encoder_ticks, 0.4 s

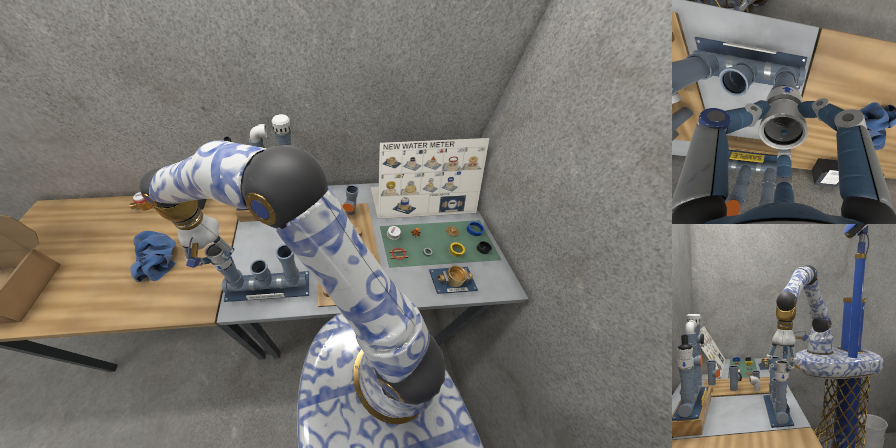R joints -36 35 13 85 -11 61 -8, 437 357 217, 3 -2 -100, 51 86 0, 37, tips 0 -26 146, 22 14 145, -25 14 146. Torso joints 587. Base. Camera 11 131 796, 60 -15 -78, -24 -97 0
1640,2446,2191,3015,1928,2742,1958,37,0,-26,146,22,14,145,-25,14,146,587,0,0,2048

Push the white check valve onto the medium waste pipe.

1643,2440,2193,3011,1931,2754,1954,23,0,10,125,-17,-11,114,18,-10,112,587,0,0,2048
